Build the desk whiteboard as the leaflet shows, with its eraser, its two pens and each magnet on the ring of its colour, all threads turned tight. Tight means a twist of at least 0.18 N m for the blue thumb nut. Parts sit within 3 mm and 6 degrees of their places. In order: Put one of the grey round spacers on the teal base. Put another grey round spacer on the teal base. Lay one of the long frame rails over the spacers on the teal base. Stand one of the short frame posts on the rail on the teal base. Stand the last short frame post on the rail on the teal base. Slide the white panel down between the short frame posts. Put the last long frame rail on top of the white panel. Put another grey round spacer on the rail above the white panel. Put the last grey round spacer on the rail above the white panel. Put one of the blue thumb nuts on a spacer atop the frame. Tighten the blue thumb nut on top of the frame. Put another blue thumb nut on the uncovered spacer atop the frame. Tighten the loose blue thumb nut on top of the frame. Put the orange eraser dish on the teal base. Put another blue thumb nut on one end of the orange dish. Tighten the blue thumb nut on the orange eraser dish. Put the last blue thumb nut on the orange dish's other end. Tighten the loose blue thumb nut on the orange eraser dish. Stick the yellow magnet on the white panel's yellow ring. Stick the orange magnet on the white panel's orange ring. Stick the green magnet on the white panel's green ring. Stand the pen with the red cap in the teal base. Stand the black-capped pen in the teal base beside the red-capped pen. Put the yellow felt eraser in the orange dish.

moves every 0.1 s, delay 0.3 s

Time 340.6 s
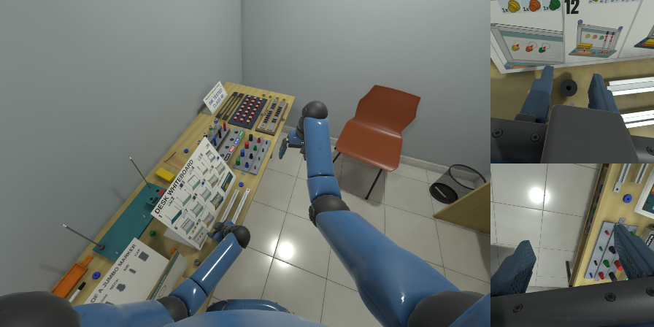C552 R548663389488599504401488499094e554626310 L464730338447575539560500580045e452653255 E500552

L500507499
L501502500
hold
hold
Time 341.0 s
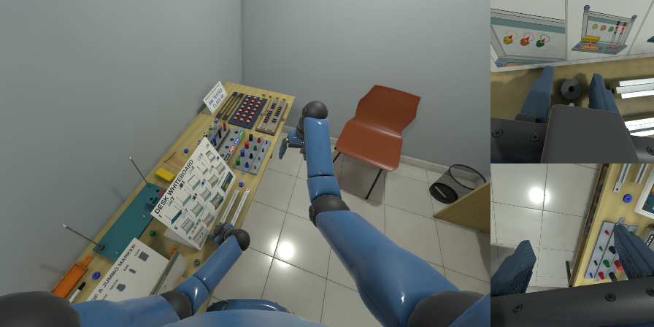C552 R548664389488599504401488499094e554626310 L463736338446574540560500580045e454653258 E500552

L500500500500500500469
hold
hold
hold
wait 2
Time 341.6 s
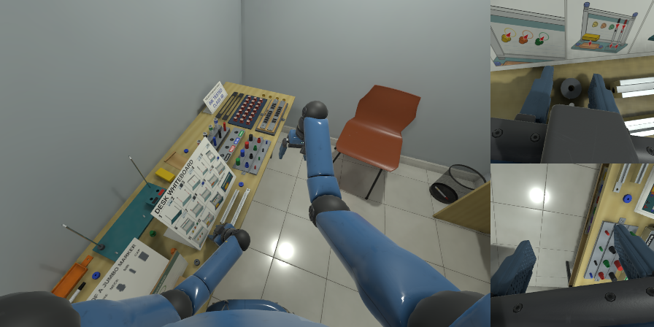C552 R548663389488599504401488499094e554626310 L463737338447575540560500580039e455653258 E500552

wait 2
L500486500
L500472501
L499463503
L499458506500500499500
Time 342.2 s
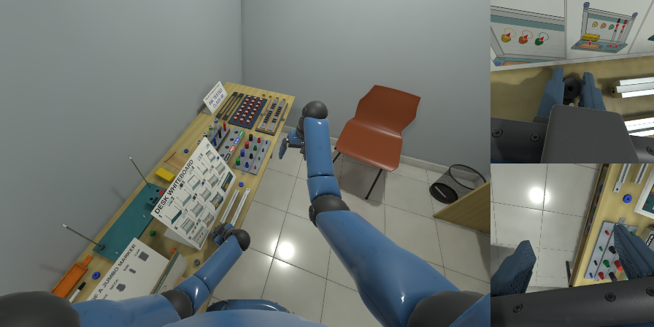C552 R548663389488599504401488499094e554626310 L463737338447575540560500580022e455653258 E500552

L498455511500499497500
L497453516500499496500
L495453519499500496500
L492454521499502495500
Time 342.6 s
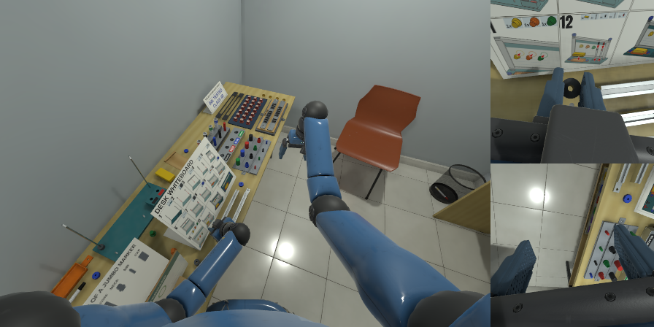C552 R548664389488599504401488499094e554626310 L463724339447575540560500580022e451654253 E500552

L488455522499503494500
L485457523500504494500
L483459525500506495500
L480461526500507496500
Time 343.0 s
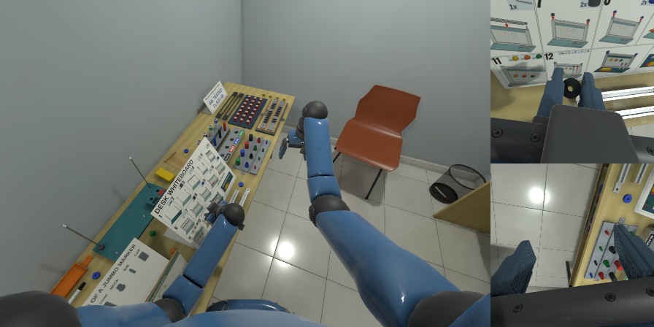C552 R548664389488599504401488499094e554626309 L461701348454580539561496579022e450654254 E500552

L477463528501509496500
L475466529502510497500
L473468530502512498500
L470470530503513500500
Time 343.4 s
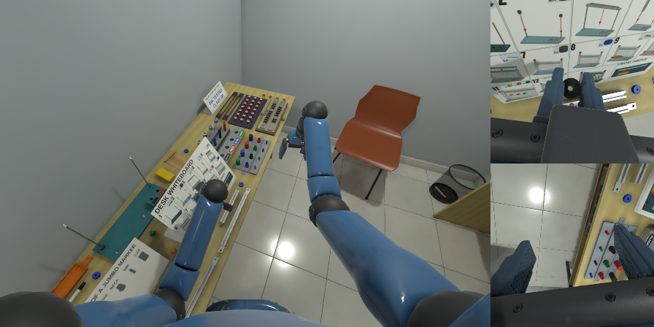C552 R548663389488599504401488499094e554626310 L454683359464583542567491574022e450653260 E500552

L467473529503515501500
L466476528502516503500
L465480526502516504500
L465484525502517505500
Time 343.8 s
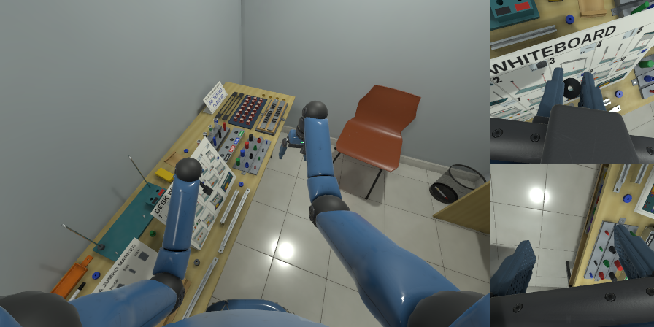C552 R548664389488599504401488499094e554626309 L442669372476583550578486561022e448651269 E500552

L466488521501517505500
L466492518500517505500
L466497514500517505500
L466501510499517505500
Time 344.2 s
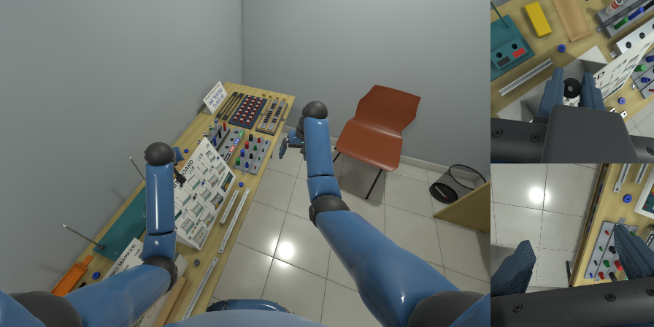C552 R548664389488599504401488499094e554626310 L426660384485580558592489538022e442648279 E500552

L467506505499516505500
L468508502498515504500
L470510498498514502500
L474511495498512501500
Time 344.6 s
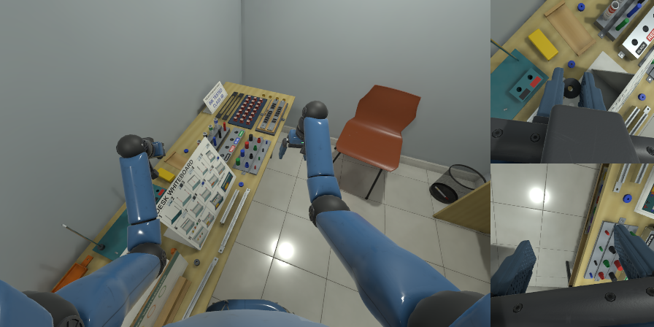C552 R548664389488599504401488499094e554626309 L411658391495580560599497513022e434644285 E500552

L479511494499508500500
L484509494499506500500
L491505495
hold
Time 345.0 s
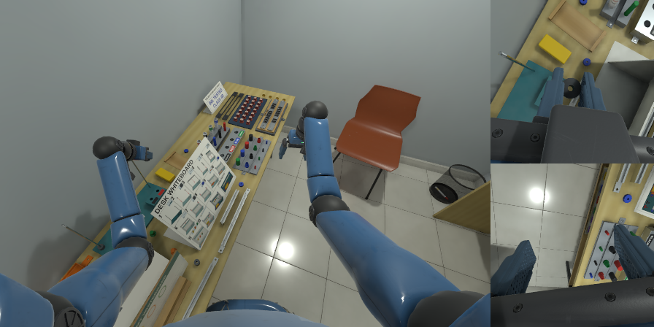C552 R548664389488599504401488499094e554626309 L398663391504582558600500492022e426641287 E500552

hold
L501499500
hold
hold
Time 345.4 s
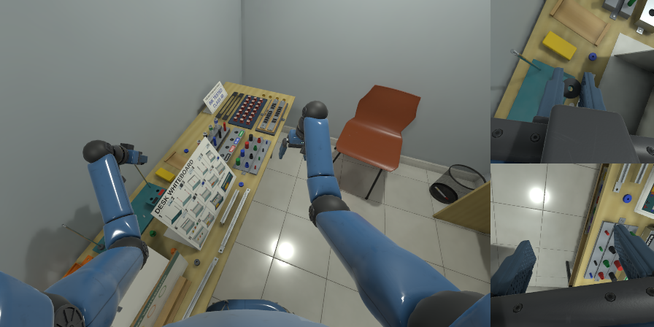C552 R548663389488599504401488499094e554626310 L394665389508582557599500486022e424641287 E500552

L489499506502496500500
L478498513504492500500
L471497517505489500500
L469497518505488500500
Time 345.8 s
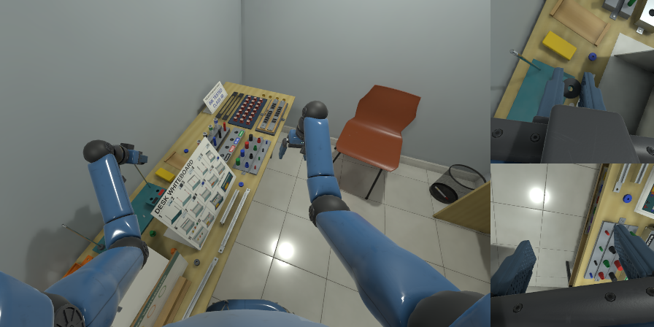C552 R548664389488599504401488499094e554626310 L394665389507582557599500487022e423641287 E500552

L471498517505488500500
L476500514505490500500
L483503510504493501500
L489507505502495501500
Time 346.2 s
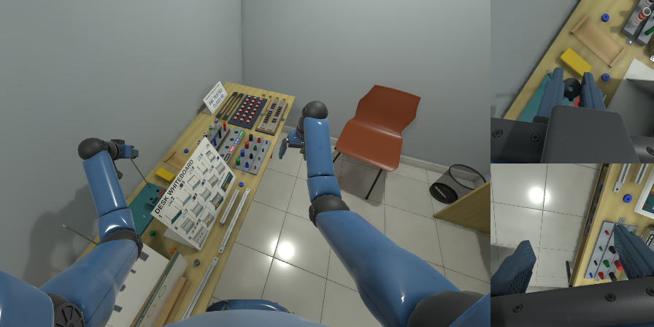C552 R548663389488599504401488499094e554626309 L381664397498578563600500504022e420637291 E500552

L494510502
L498511501
hold
L500504499
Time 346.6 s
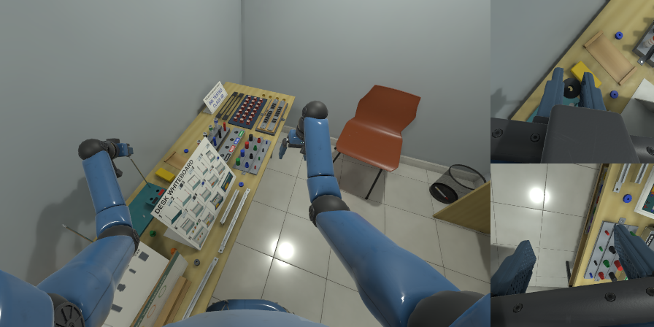C552 R548663389488599504401488499094e554626310 L374667401491575566599500514022e418635293 E500552

hold
hold
L499504499
L498504499
L497504499
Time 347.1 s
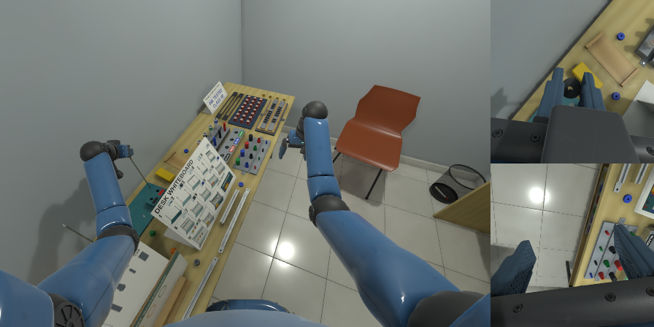C552 R548663389488599504401488499094e554626310 L373668401490574566599500514022e417635293 E500552

L498504499
L501504500
L504504500
L504504500
hold
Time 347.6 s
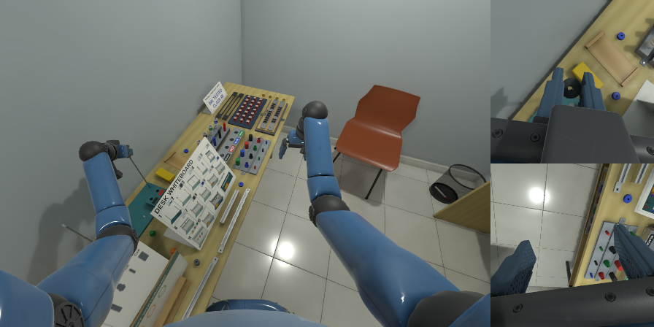C552 R548663389488599504401488499094e554626310 L373668401491574566599500514022e417635293 E500552

L501504500
L500504500
hold
hold
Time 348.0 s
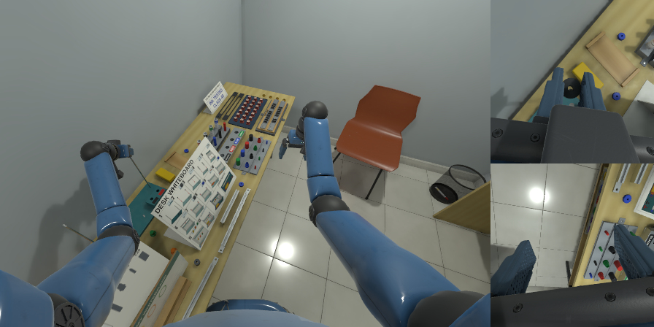C552 R548663389488599504401488499094e554626310 L374668401490574566599501514022e418635293 E500552

hold
L501504498
L501504497
hold
hold
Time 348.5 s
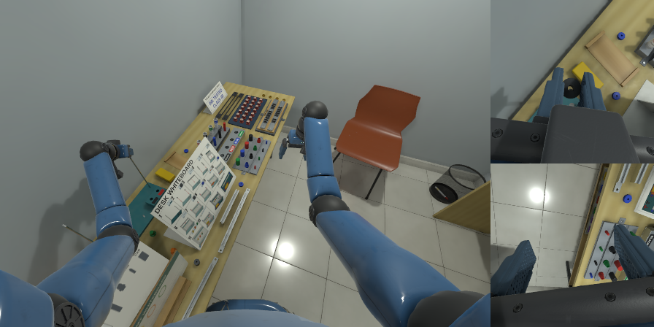C552 R548663389488599504401488499094e554626310 L373668401490574566599500514022e417635294 E500552

L500504501
L500503504
hold
hold
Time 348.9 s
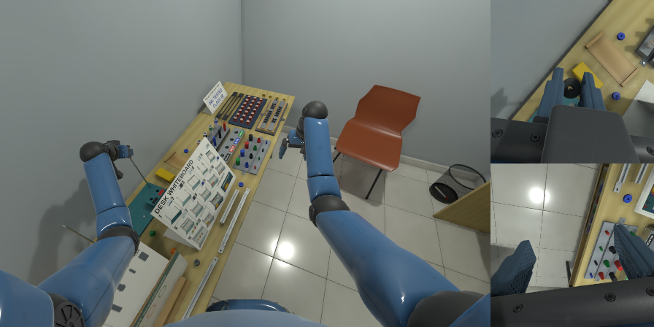C552 R548664389488599504401488499094e554626310 L373668401490574567599500514022e418636293 E500552

L499499502
L499499501
L499499500
hold
L499499501
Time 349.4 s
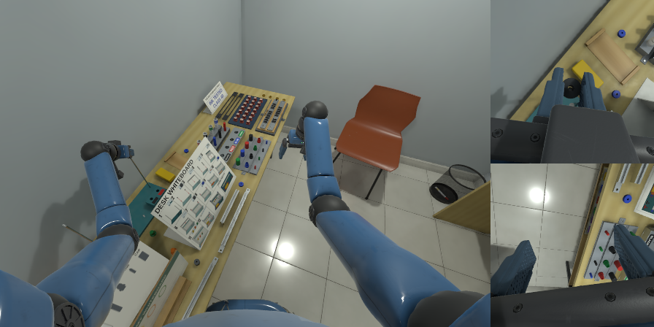C552 R548663389488599504401488499094e554626310 L374669401491575565599500514022e417635294 E500552

hold
hold
L500501501500500501500
L501502501500500502500
L501504501499500503500
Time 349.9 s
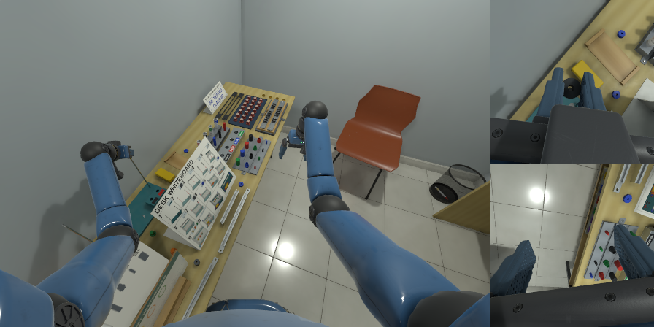C552 R548663389488599504401488499094e554626310 L373669401491575566599500514022e418635293 E500552

L502504501499500503500
L501504501
L501505501
L501506501500500500500
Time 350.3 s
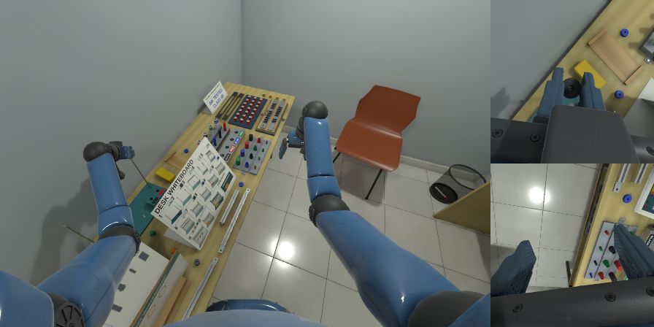C552 R548663389488599504401488499094e554626310 L374671401488575565599503514022e418636293 E500552

L501507501
L501506501
L500505501501500498500
L500503501501500497500
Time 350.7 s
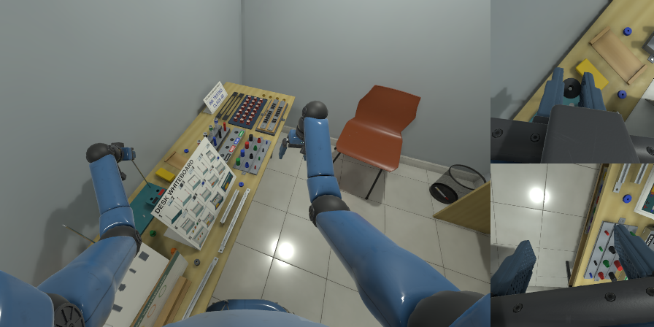C552 R548663389488599504401488499094e554626310 L374672401487575565599505514022e419636293 E500552

L499503500501500497500
L499502500501500498500
hold
hold
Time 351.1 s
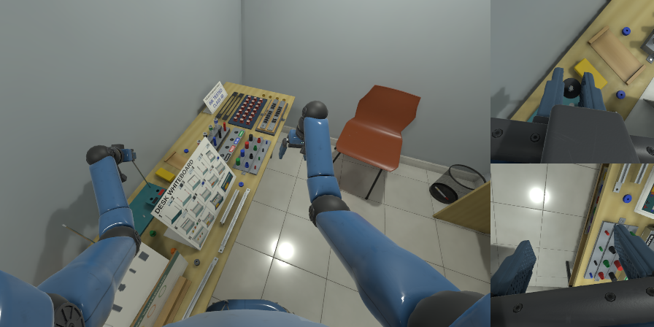C552 R548663389488599504401488499094e554626310 L374674401489575565599502514022e419636293 E500552

R500500500 L500500501
R500504500e500504500 L500504501e499504500
R500511500e500511500 L500511501e499511500
R500518500e500518500 L500518501e500518500
R500523500e500521499 L500523501e500521500
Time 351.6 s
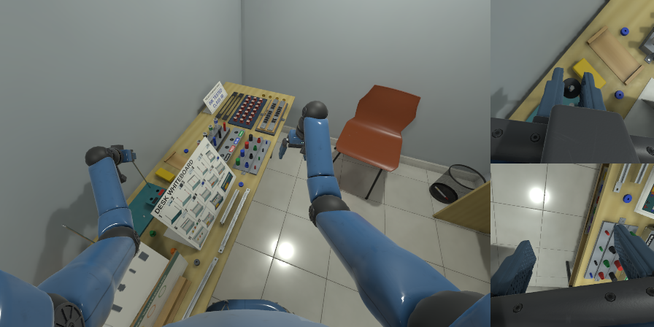C552 R548663389488599504401488499094e554626310 L374675401490575566599500514022e418636293 E500552

R500526500e500522499 L500526500e500521500
R500523500e500520500 L500523500e499520500
R500520500e500520500 L500520500e499519500
R500519500e500520500 L500519500e499519501
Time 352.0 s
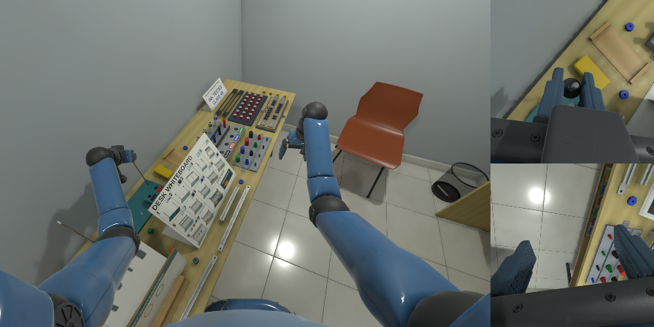C552 R548665389488599504401488499094e554626309 L374676401490575566599500514022e418635293 E500552

R500519500e500520500 L500520500e499519501
R500519500e500519500 L500519500e499519500
R500518500e500519500 L500518500e499519500
R500518500e500519500 L500519500e499519501
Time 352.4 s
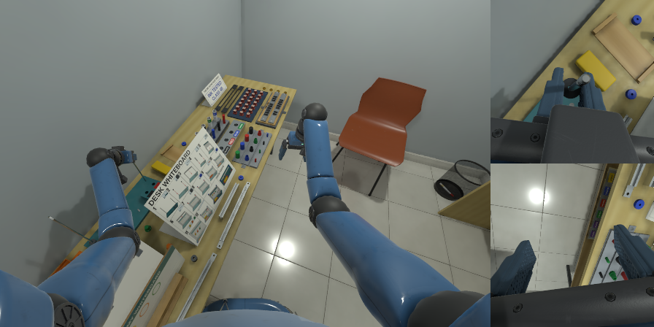C552 R548665389488599504401488499094e554626309 L374677401490575566599500514022e418635292 E500552

R500518500e500519500 L500519500e499519501
R500519500e500519500 L500519500e499519501
R500516500e500519501 L500516500e499519501
R500509500e500515502 L500510500e499516501
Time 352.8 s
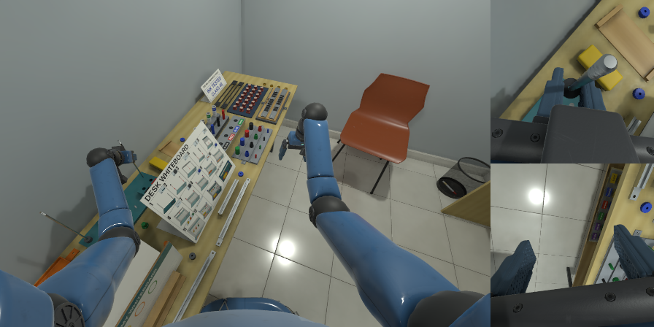C552 R548665389488599504401488499094e554626309 L374677401490575566599500514022e418635292 E500552

hold
R500500500
hold
hold
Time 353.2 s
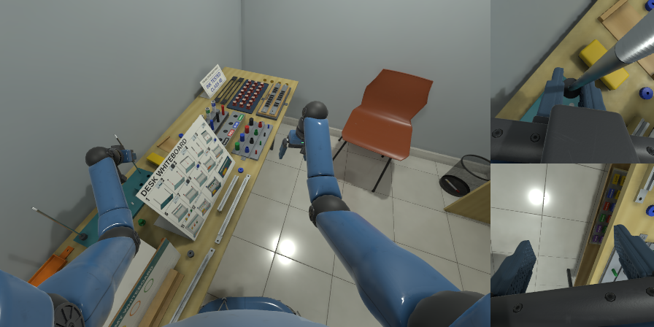C552 R548663389488599504401488499094e554626309 L374675401490575566599500514022e418636292 E500552

hold
L500510500
L500520500
L500527500
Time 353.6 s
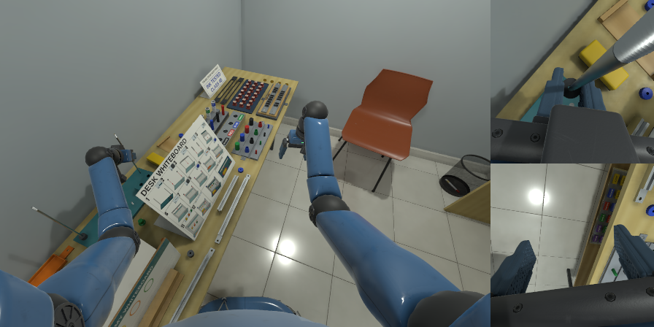C552 R548663389488599504401488499094e554626310 L374675401490575566599500514022e418636292 E500552

L500530500
L500531500
L500529500
L500525500
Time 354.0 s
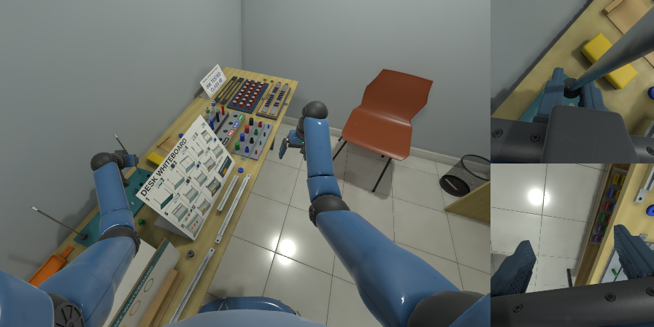C552 R548664389488599504401488499094e554626310 L374682401490575566599500514022e418636292 E500552

L500520500
L500515499
L500511499
L500506500500500499500
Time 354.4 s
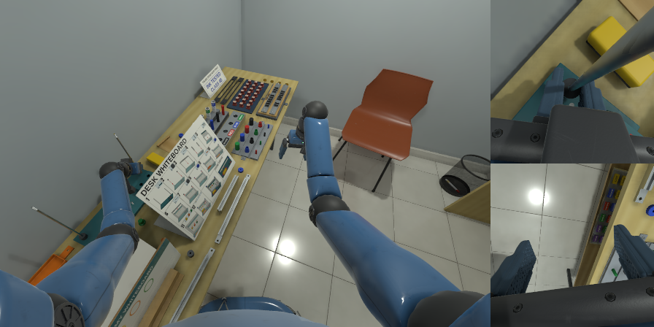C552 R548664389488599504401488499094e554626310 L374696401490574566599500514022e417635294 E500552

hold
hold
hold
L501501499500500500510
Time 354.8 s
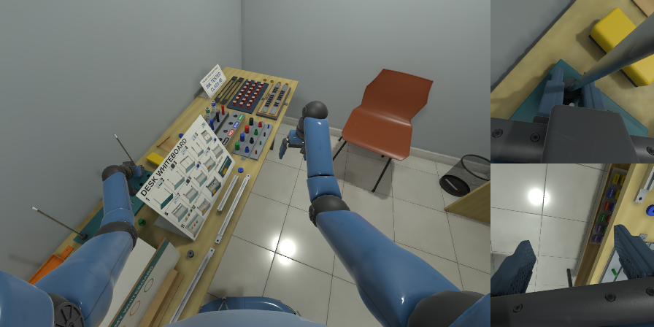C552 R548664389488599504401488499094e554626310 L374700401491575566599500514022e417633295 E500552

hold
L500501500
L500501500
hold
hold
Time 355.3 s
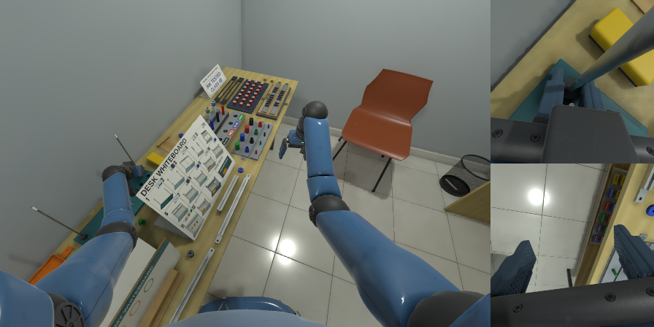C552 R548664389488599504401488499094e554626310 L374700401491574566599500514022e417634295 E500552

hold
hold
L502491489
L503482478
R500499499 L503481475
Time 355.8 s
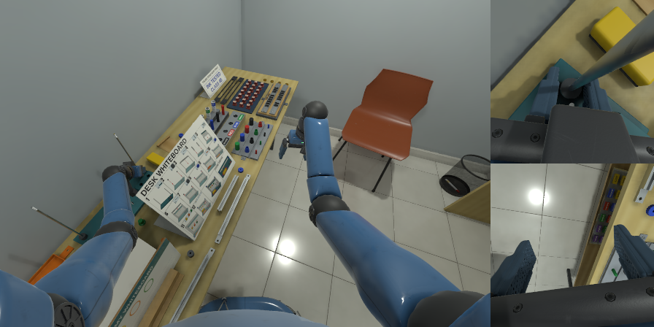C552 R548664389488599504401488499094e554626310 L374700401491575566599500514032e417633295 E500552

L503480479500501500540
L502476487500501501540
L500470496501501501540
L499460502503502500540
